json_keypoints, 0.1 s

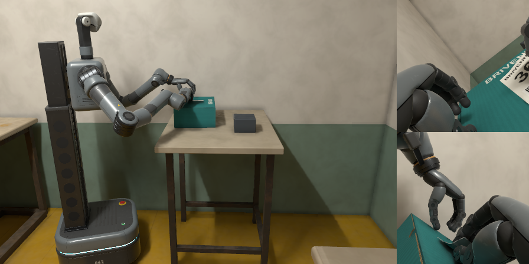R 567 8 930, 38 69 -62, 29 54 79, 0, tips 17 43 122, 24 56 125, 6 60 124, -13 56 120. L 615 138 939, 49 -14 -86, -83 24 -51, 25, tips 17 -28 123, 26 -69 124, 6 -69 124, -15 -70 121. Base. Camera 210 -1752 1318, 22 92 -31, 97 -24 -1
{"right": {"points": [520.9, -74.4, 1004.1, 563.7, 2.8, 922.2, 569.6, 13.7, 938.0], "thumb": [17.0, 42.9, 122.2], "index": [24.3, 56.4, 124.8], "middle": [5.6, 59.7, 124.3], "ring": [-13.4, 56.0, 120.3]}, "left": {"points": [556.5, 154.7, 1042.7, 596.9, 143.3, 928.1, 633.8, 132.5, 950.8], "thumb": [17.0, -27.9, 122.9], "index": [25.6, -69.4, 124.4], "middle": [5.6, -68.8, 124.3], "ring": [-14.6, -69.5, 121.1]}, "base": [0.0, 0.0, 0.000]}

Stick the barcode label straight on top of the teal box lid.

{"right": {"points": [523.1, -73.0, 1006.5, 564.4, 3.2, 922.5, 571.7, 17.0, 942.5], "thumb": [17.0, 36.9, 122.2], "index": [24.8, 60.4, 124.8], "middle": [5.6, 64.3, 124.3], "ring": [-13.9, 61.0, 120.3]}, "left": {"points": [559.1, 154.6, 1032.9, 587.7, 146.4, 911.6, 645.3, 129.7, 946.1], "thumb": [16.5, -2.5, 124.4], "index": [25.3, -69.5, 124.4], "middle": [5.6, -69.1, 123.9], "ring": [-15.0, -69.7, 121.2]}, "base": [-0.1, 0.0, 0.001]}
